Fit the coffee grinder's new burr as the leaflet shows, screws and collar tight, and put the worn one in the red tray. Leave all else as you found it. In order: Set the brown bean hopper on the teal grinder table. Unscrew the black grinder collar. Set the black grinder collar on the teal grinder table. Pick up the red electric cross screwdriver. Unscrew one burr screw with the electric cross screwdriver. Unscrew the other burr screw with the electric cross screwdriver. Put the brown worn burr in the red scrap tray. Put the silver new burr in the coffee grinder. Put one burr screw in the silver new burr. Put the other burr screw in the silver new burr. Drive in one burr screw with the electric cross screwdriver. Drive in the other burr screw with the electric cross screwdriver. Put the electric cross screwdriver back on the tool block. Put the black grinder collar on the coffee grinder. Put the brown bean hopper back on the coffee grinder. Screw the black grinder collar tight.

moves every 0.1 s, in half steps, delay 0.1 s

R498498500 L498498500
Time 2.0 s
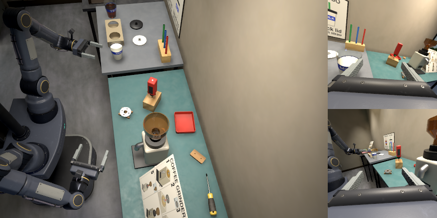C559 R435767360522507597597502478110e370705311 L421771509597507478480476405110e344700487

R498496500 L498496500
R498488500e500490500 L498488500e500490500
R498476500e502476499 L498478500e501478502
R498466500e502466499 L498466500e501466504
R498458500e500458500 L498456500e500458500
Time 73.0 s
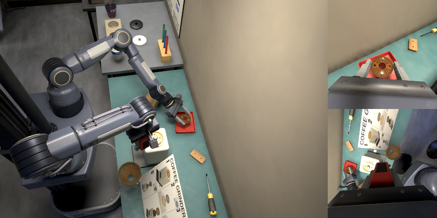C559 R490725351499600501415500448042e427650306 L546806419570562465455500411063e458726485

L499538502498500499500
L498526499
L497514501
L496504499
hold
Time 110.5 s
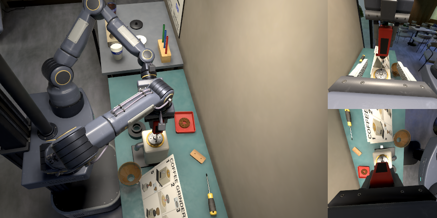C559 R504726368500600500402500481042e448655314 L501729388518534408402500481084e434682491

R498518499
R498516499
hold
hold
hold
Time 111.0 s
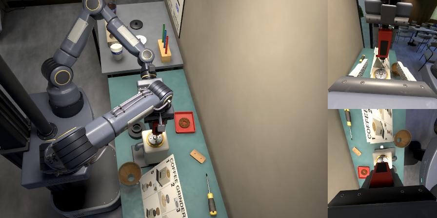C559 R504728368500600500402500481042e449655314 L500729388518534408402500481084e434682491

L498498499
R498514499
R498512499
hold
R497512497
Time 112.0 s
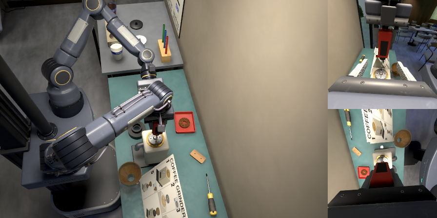C559 R504728368500600500402500481042e449655314 L500729388518534408402500481084e434682491

hold
R499514497
hold
hold
hold
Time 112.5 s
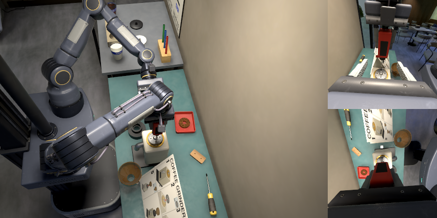C559 R504728368500600500402500481042e449655314 L500729388518534408402500481084e434682491

R498514499
hold
hold
hold
R496514499
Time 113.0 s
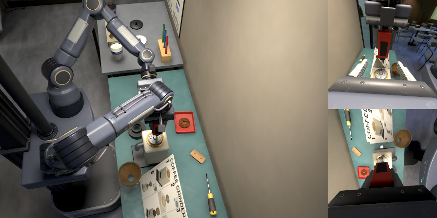C559 R504729368500600500402500481042e449655314 L500729388518534408402500481084e434682491

hold
hold
R499514497
hold
hold
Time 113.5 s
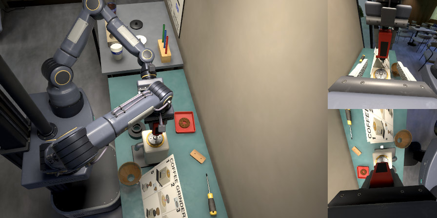C559 R504729368500600500402500479042e449655314 L500729388518534408402500481084e434682491

hold
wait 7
R498508499500502500500
R496500499500500500500
R496490499
R497480501500500500500
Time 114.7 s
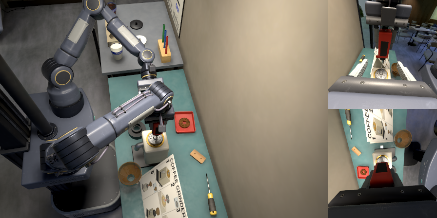C559 R504729368500600500402500479042e449655314 L501729388518534408402500481084e434682491

R492474520
R487472542
R487490549
R489498543
R492498525
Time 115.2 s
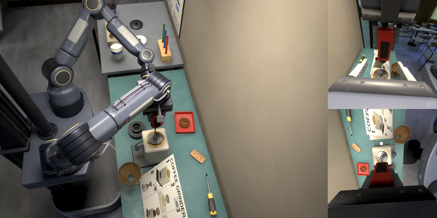C559 R502725376500600500402500479042e451655317 L501729388518534408402500481084e434682491

hold
hold
hold
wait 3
R497498497
hold
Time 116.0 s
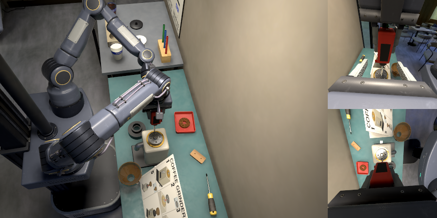C559 R502725378500600500402500479042e452656319 L501729388518534408402500481084e434682491

hold
hold
R500500500
R500508500
R500516500
R500516500
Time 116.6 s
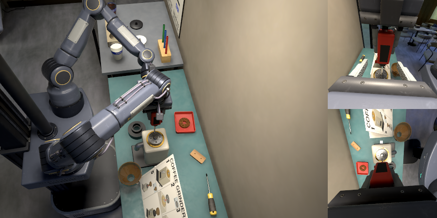C559 R502727378500600500402500479042e452656319 L501729388518534408402500481084e434682491

R498514499
R498516499
hold
R499514497
hold
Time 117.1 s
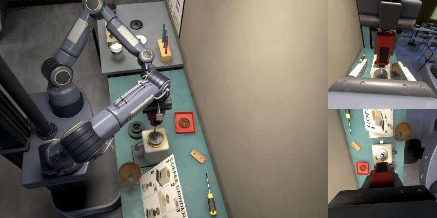C559 R502727378500600500402500479042e453656319 L500729388518534408402500481084e434682491

hold
hold
hold
hold
hold
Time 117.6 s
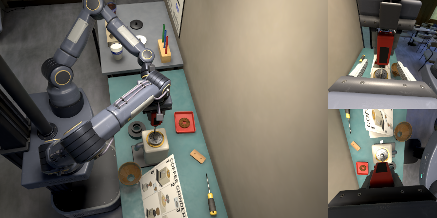C559 R502728378500600500402500479042e453656319 L500729388518534408402500481084e434682491

hold
hold
R498512499
hold
R498514499
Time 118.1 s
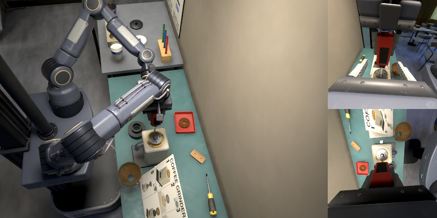C559 R502728378500600500402500479042e453656319 L500729388518534408402500481084e434682491

hold
hold
hold
hold
hold
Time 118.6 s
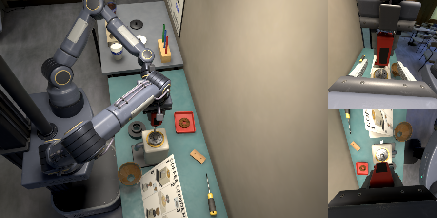C559 R502728378500600500402500479042e453656319 L500729388518534408402500481084e434682491

hold
R497514497
hold
hold
hold
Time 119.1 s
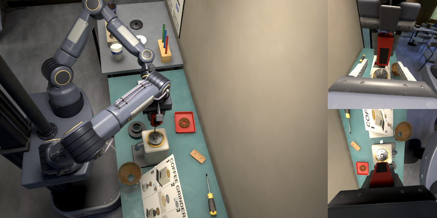C559 R502728378500600500402500479042e453656319 L500729388518534408402500481084e434682491

R498512499500500500500
R498512499
R498512499
hold
R498514499
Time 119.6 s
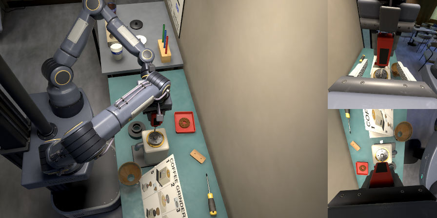C559 R502729378500600500402500479042e453656319 L500729388518534408402500481084e434682491

hold
hold
hold
hold
hold
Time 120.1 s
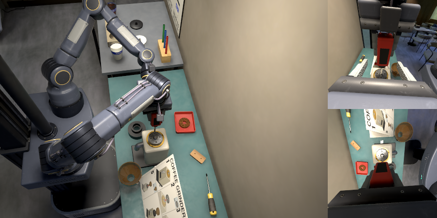C559 R502729378500600500403500477042e453656319 L500729388518534408402500481084e434682491

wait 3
R499506497502502501500
R499496497502500501500
R499482497
R496470499501500498500
R496466500
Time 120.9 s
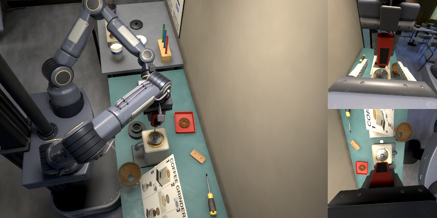C559 R502729378499600500403499477042e453657319 L501729388518534408402500481084e434682491

hold
R498498499
hold
L498502495
L501512481500498500500
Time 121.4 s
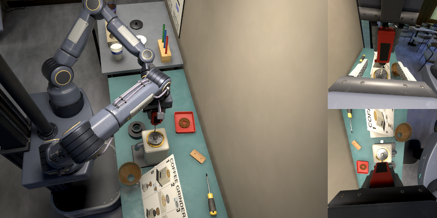C559 R502725378500600501403500477042e452656319 L501729388518534408402500481084e434682491

L506524464500496500500
L508532449500494500500
L506534447500494500500
L495526455
L480516468500498500500
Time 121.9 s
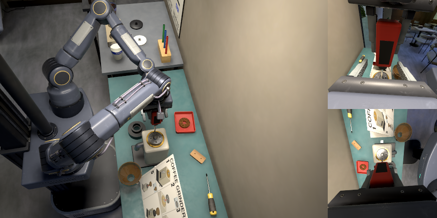C559 R502725378500600501403500477042e452656319 L502735379521534408402500478084e442687487

L474506485
L474500494
L482498497
hold
L506500500
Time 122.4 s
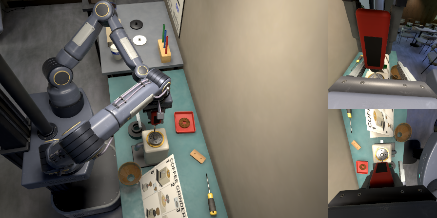C559 R502725378500600501403500477042e452656319 L498738374522534408403500477084e443688487

L512498507
L509488532
L499478560
L489468582e438478535
L482466588e429478536
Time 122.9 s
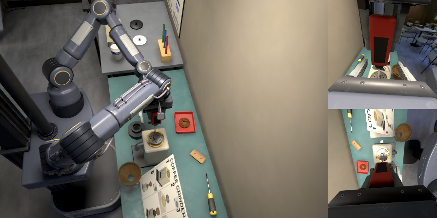C559 R502725378500600501403500477042e451656318 L499734383522534408403500477084e435685492

L483472573
L486480550
L491488527
hold
hold
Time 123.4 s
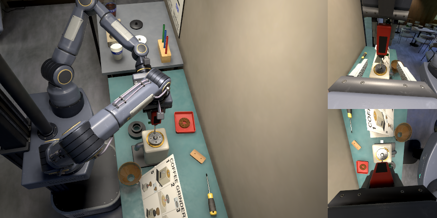C559 R502725378500600501403500477042e452656319 L496729398522534408403500477084e425681496

hold
hold
L498498499
L491506501504512500488
L479520504510532502500
L468534511517550500500
